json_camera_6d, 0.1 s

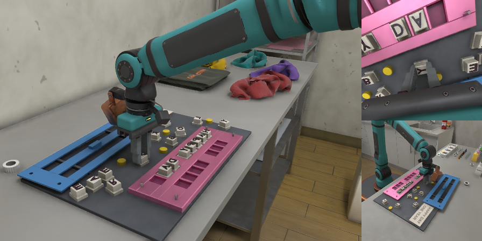R -98 88 808, -3 92 40, -58 31 -76, 22. Camera 437, 4 -92 -40
{"arm": {"position": [-0.098, 0.088, 0.808], "rotation": [0.816, 0.253, -0.520, -0.577, 0.310, -0.756], "gripper": 0.022}}

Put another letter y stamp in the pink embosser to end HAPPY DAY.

{"arm": {"position": [-0.097, 0.069, 0.799], "rotation": [0.826, 0.247, -0.507, -0.563, 0.314, -0.765], "gripper": 0.000}}
